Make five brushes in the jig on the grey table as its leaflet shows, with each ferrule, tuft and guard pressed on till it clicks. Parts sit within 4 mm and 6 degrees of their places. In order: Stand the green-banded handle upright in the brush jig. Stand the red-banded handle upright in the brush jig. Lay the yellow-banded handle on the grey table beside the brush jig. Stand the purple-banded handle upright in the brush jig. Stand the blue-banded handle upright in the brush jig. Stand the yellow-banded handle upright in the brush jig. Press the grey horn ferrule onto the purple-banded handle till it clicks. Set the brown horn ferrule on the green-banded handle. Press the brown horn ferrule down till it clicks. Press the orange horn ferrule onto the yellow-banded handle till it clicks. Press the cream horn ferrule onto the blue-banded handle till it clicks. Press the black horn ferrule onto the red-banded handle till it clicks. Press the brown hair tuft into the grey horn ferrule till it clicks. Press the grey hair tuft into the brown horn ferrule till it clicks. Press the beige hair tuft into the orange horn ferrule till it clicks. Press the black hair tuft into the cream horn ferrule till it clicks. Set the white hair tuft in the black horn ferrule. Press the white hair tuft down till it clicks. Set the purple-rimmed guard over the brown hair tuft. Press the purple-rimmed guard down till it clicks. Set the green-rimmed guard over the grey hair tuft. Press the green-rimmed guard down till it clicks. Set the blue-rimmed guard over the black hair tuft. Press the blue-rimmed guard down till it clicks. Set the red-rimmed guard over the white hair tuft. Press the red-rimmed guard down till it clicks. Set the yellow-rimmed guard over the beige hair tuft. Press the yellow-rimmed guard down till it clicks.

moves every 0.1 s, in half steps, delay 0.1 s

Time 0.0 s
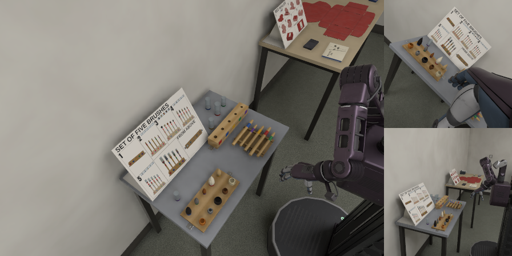C551 R577710351500600500416500555081t513490603i518589604m503590605r489590602l476588586e616635396

hold
B499504498
B495513492
B490527483
B486540475
B482550469
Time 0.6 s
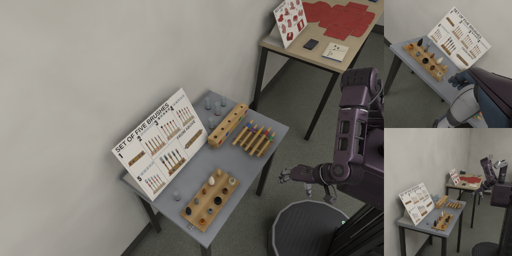C551 R575709345500600500419500558081t513490603i518589604m503590605r489590602l476588586e615635387

B480557466
B479561463
B480561463
B480558464
B482552468
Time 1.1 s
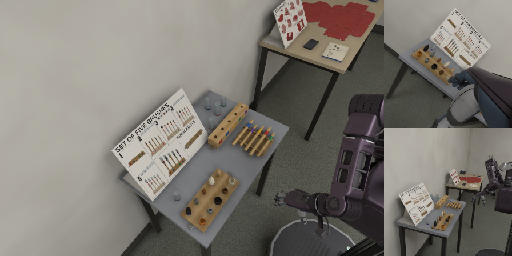C551 R565710324500600500427500568081t513490603i518589604m503590605r489590602l476588586e611635362

B485542474
B490530482
B494516490
hold
hold
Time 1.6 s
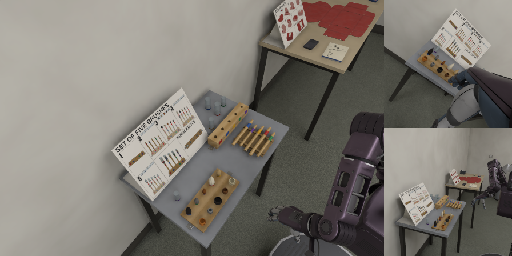C551 R559710315500600500431500572081t513490603i518589604m503590605r489590602l476588586e607635351

hold
hold
hold
hold
hold
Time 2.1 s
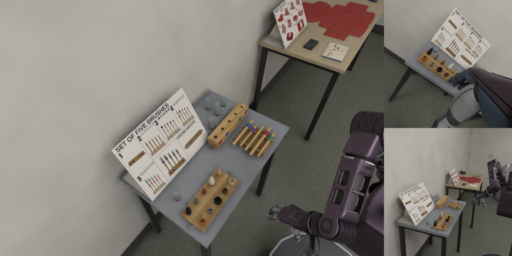C551 R560710315500600500431500572081t513490603i518589604m503590605r489590602l476588586e607635351

hold
R501500498496502499500
R502502494486506499500
R504506491473514500500e506498519
R508506486457524498500e510496527
R509504477441534496500e512498541
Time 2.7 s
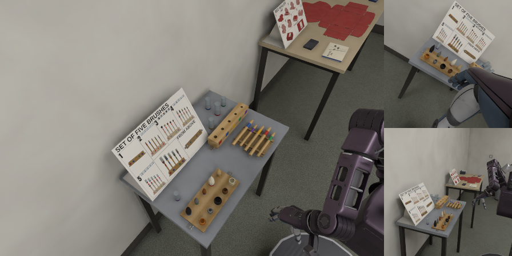C551 R560710314500599487436510576081t513490603i518589604m503590605r489590602l476588586e608635353

R509498472428546494500e513504557
R505486466413558490500e516506566
R498470466401570486500e521510575
R487452470391582482500e525514583
R475434484381592476500e529522589
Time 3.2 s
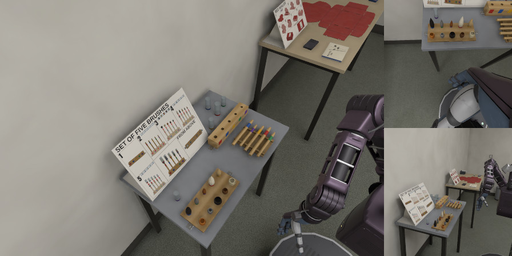C551 R561706304485567427476569569081t513490603i518589604m503590605r489590602l476588586e611636366

R458416506374600469500e535526593
R443404537366608463500
R431404576361612456500
R425414618354616452500
R425434661351616452500
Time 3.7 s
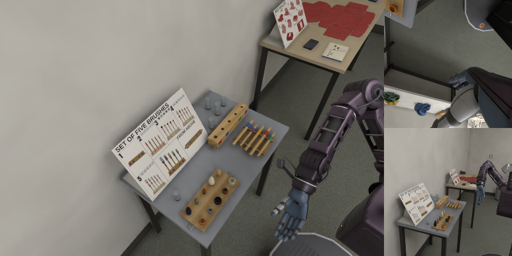C551 R546682313420493440523589460081t513490603i518589604m503590605r489590602l476588586e620643389

R438462695352614455500
R460496719355612460500e562558571
R484530730360610464500e565556560
R514560727367608471500e564554552
R540586711379606475500e561556545
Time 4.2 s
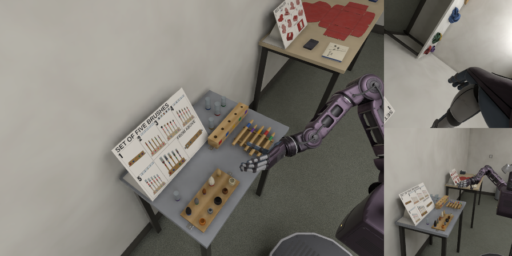C551 R535682373413523544451477416081t513490603i518589604m503590605r489590602l476588586e638660411

R565600688394602481500e558550536
R581606657409594485500e553548526
R587600624426586490500e546540522
R586590596440576490500e538536516
R576572569456562492500e532526511
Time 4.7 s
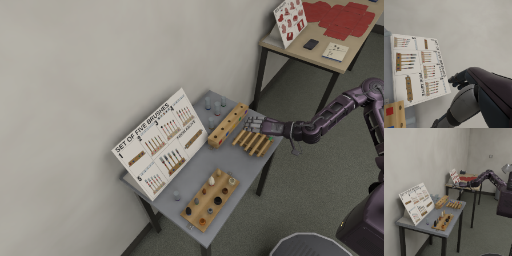C551 R554706410458571557413451498081t513490603i518589604m503590605r489590602l476588586e649670417

R564558548468548493500e525520506
R544536528479532495500
R522518511491516496500
hold
hold
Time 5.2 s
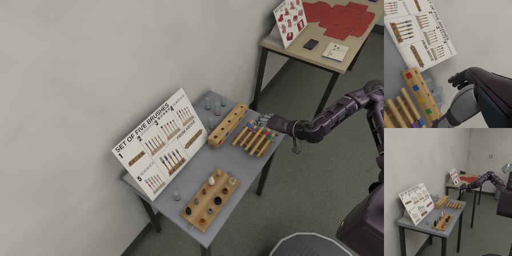C551 R566717419479584550416458535081t513490603i518589604m503590605r489590602l476588586e655675419

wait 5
R498498496
hold
hold
hold
hold
Ri501500500r500495501l500499500
Rm501500500r500472499l501485506
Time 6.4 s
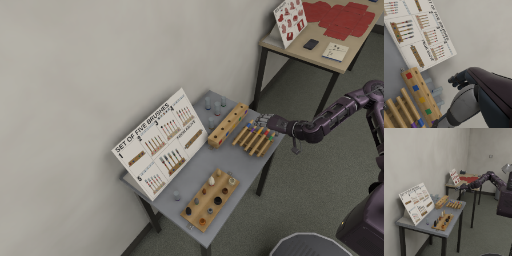C551 R566717419479584550416458535081t513490603i518589604m503590605r489590602l476588586e654675419

Ri502500500m502500500r501448478l504459500
Rr502452460l506447479
Rr501472456l504461462
Rr500492475l502484466
Rr501499492
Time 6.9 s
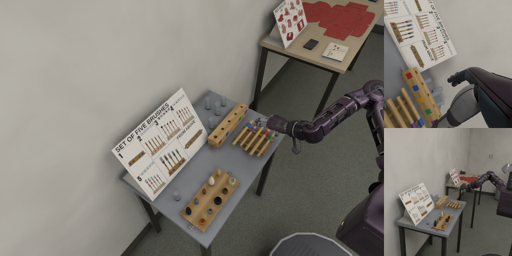C551 R566717419479584550416458535081t513490603i520589604m505590605r491534562l482532562e655675419

Rr500500498
R501502498499500502500t500510501i500487501m500489500r501500496l501500496
R504506501t500512501i500485501m500488500
R508512503496502502500t500512501i500487500m500488500r500500498
R510516507494502501500t500512500i500490500m500488500
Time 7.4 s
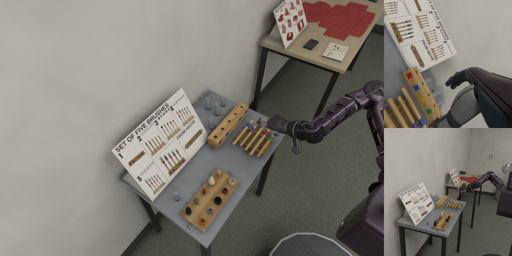C551 R567719419478585549417458536064t513500604i520575605m505578605r492533556l482533550e656676419

R511520508493502502500t500512500i500488500m500488500
R514526511493504502500t500513500i500488500m500488500
R516530512490504503500t500512500i500488500m500488500
R518534516489504502500t500510500i500495500m500489500
R520538517488504503500t500505500i500495500m500495500
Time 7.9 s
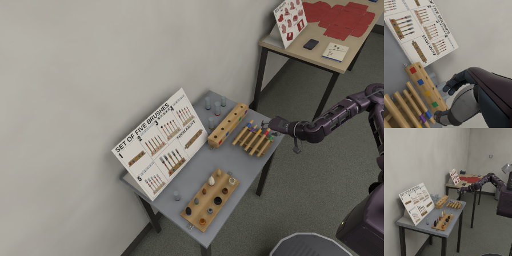C551 R571726423478588543418459541030t513517605i520559605m505561605r492533556l482533550e661681420

R521542518488504503500t500503500m500496500
R523542519486504505500t500502499m500498499e533524499
R523544519486504505500t501514496i499493498m500492497r500501498l500500499
R523542519486504505500t500505499i500497499m500497499r500500499l499500500
R523544519488504503500t501512497i499494498m500495498r500500498l500500498
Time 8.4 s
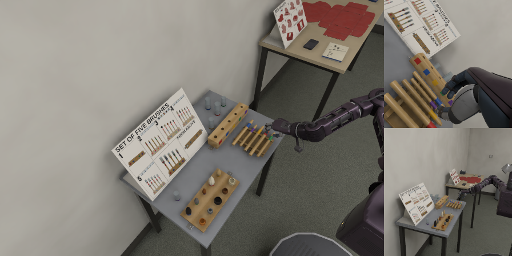C551 R576737428476591533421462549013t513528603i519553604m505553603r492534555l482533550e668688420

R520542520488504503500t499494502i501504501m500504502r500500501l500500501
R515540516489504504500
R512536514489504504500
R509532512490504503500
R507528510493504502500
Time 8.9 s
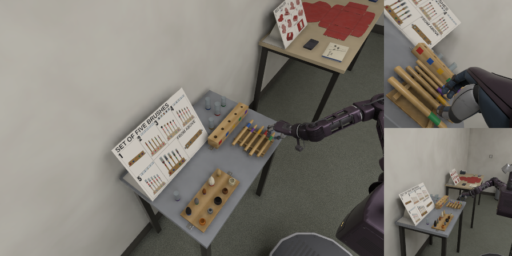C551 R580747432474593525424464555022t512522604i520557605m505557605r492534555l482533550e673694420

R504524508493502502500
R501520506494502501500
R498516503496502502500
R497510500
hold
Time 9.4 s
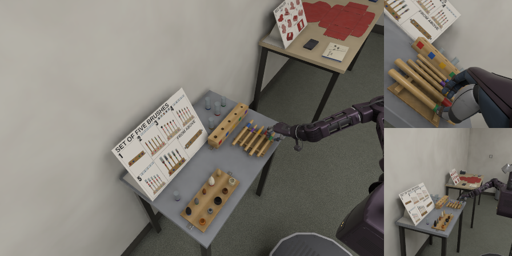C551 R580752434473594521426465558023t512522604i520557605m505557605r492534555l482533550e673696420

hold
hold
R494516501e489500502
R491534506
R488538506
R492528504
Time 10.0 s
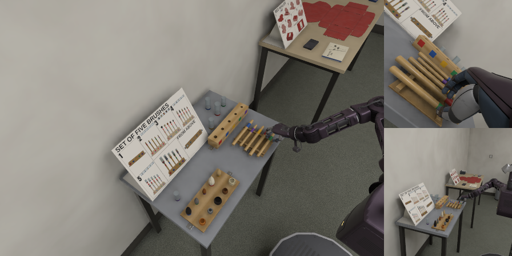C551 R579756435473594521426465558023t512522604i520557605m505557605r492534555l482533550e671698421

R494514501500500500500
R498506499
hold
Rt500506500i500496500m500495500
hold
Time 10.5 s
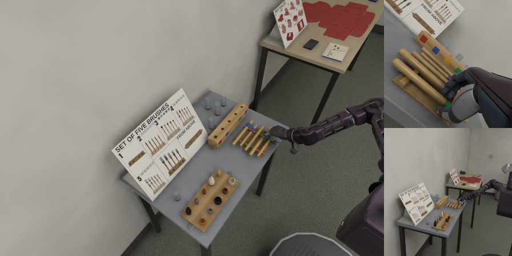C551 R578759435473594521426465558023t512522604i520557605m505557605r492534555l482533550e670699421

Ri500495500m500494500
Rt500505500i500495500m500494500
Rt500504500i500495500m500494500
Rt501500500i500495500m500499499
Rt501503499i499499500m500497499
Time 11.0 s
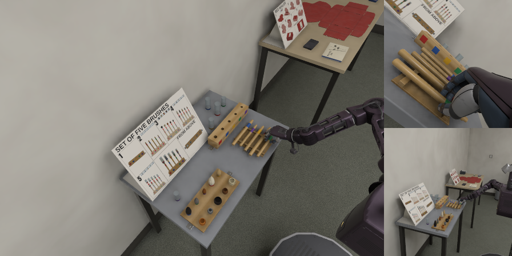C551 R578759435473594521426465558010t512528605i520550606m505550606r492534555l482533550e670699421

Rt501509497i499497499m500495498r500500499l500500499
Rt501515495i499495498m500493497r500500497l501500498
Rt501516494i499494497m499492496
R498498499i499493497l501500498
R498486499r500500498l501500498
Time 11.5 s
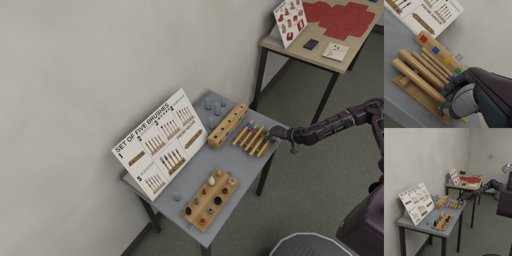C551 R578759435473594521426465558008t512529604i520549605m506549606r492534553l482533549e670699421

R498472499503498500500r500500498
R497462500512496497500t501515495r500500498l500500498
R493458502523492492500
R485456506530490490500r500500498l500500498
R480454513534488488500
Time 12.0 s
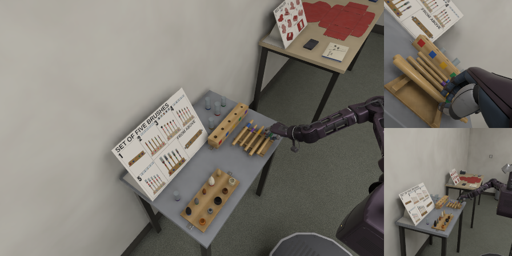C551 R578752436474593527424463553008t512529604i520549605m505549605r492534551l482533546e670696421

R475456517537486487500e478470503
R473458520537486487500r500501498l500501498
R471460523537486487500
R471464526536488489500
R468466526536486489500
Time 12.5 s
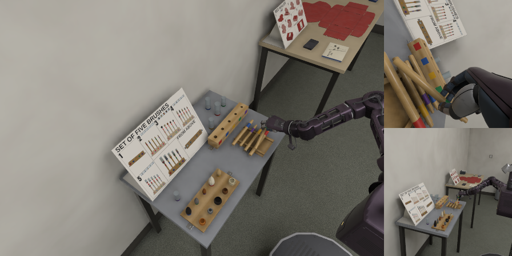C551 R571741442479582554414459529008t512529604i520549605m505549605r492534548l482534543e663689421

R468468526537486487500r500501499l500501499
R467470528537486487500
R467470528538488489500
R466472529537488490500e468486499
R466474529536486489500
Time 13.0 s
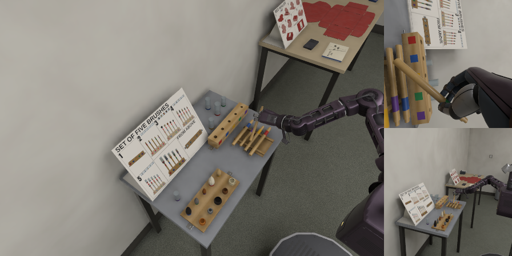C551 R564733449479565573408462508008t512529604i520549605m505549605r492535547l482535543e657687422

R467474531537486487500
R467474531537486487500
R466476532537486487500
R465478531536486489500
R466480532536488489500e477518501
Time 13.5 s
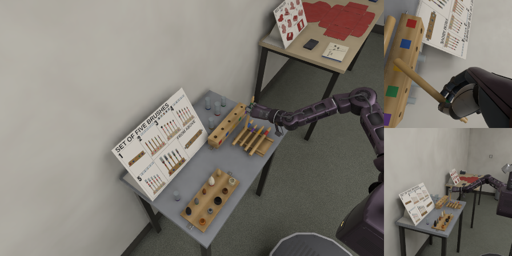C551 R555726458475542587405472486008t512529604i520549605m505549605r492535547l482535542e649685421

R466482532536488489500
R467484535537486487500
R465486534536486489500
R466490532534488491500
R473498527529490491500
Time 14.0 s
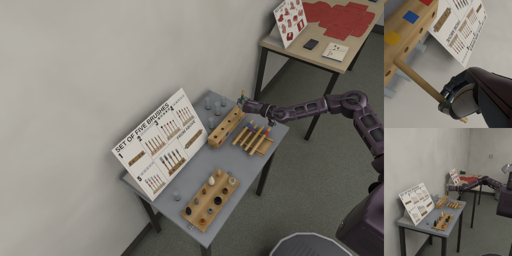C551 R546721468468516593405489469008t512529604i520549605m505549605r492535547l482535542e643689421

R481508519522492494500
R491512508515494496500
R497508500
hold
R500498497
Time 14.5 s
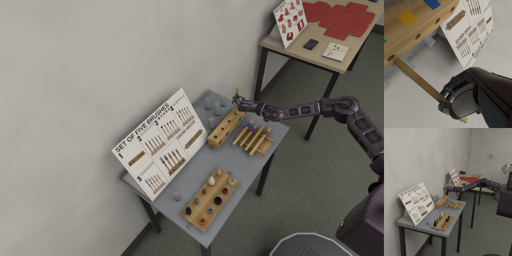C551 R542723472463502593407499463008t512529604i520549605m505549605r492535547l482535542e639695421

hold
hold
R501502496504500498500
R503508492505500496500t500514495m500493497r499501500
R500512493505500496500
R501512496
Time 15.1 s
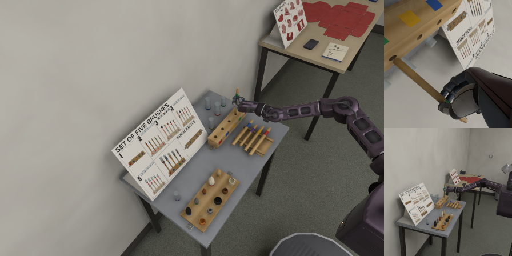C551 R542724472463501593407501463008t512529604i520549605m505549605r492536547l482535542e639696421

R500508497
hold
hold
hold
R501494498
R501488498
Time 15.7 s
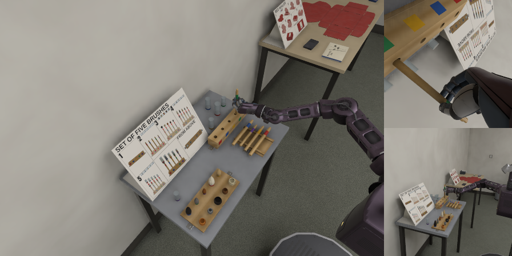C551 R542725472463500593407502463008t510529604i520549605m505549606r491536547l482535542e639696421

R501488498t503514496
R500492497
hold
hold
hold
